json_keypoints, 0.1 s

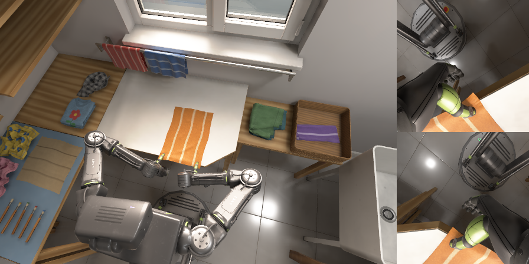R 345 -95 773, 80 0 -61, -61 1 -80, 80, tips 15 -1 124, 21 94 125, 4 94 125, -13 95 122, -28 96 107. L 347 107 774, 79 0 -62, 62 1 79, 80, tips 15 1 124, 21 -94 125, 4 -94 125, -13 -95 121, -27 -94 107. Base. Camera 142 -238 1887, 36 16 -92, 25 -97 -7
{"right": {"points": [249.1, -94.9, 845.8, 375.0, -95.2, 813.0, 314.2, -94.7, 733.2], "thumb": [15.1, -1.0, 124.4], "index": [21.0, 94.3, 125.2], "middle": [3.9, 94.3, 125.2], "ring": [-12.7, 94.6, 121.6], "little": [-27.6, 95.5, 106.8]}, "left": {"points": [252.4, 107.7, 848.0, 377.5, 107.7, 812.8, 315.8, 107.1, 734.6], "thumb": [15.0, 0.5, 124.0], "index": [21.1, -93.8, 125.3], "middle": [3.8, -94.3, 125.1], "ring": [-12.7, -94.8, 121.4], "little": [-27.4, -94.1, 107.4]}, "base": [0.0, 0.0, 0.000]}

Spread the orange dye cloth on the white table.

{"right": {"points": [250.5, -94.8, 849.4, 373.5, -95.2, 812.4, 317.4, -94.8, 739.8], "thumb": [15.0, 2.0, 124.4], "index": [21.0, 88.3, 125.2], "middle": [3.9, 89.3, 125.2], "ring": [-12.7, 89.6, 121.6], "little": [-27.6, 91.5, 108.8]}, "left": {"points": [254.4, 108.6, 852.1, 377.0, 107.5, 813.7, 320.1, 107.5, 741.7], "thumb": [15.0, -3.5, 124.0], "index": [21.1, -88.8, 125.3], "middle": [3.8, -89.3, 125.1], "ring": [-12.7, -88.8, 121.4], "little": [-27.4, -89.1, 109.4]}, "base": [0.1, -0.1, 0.000]}
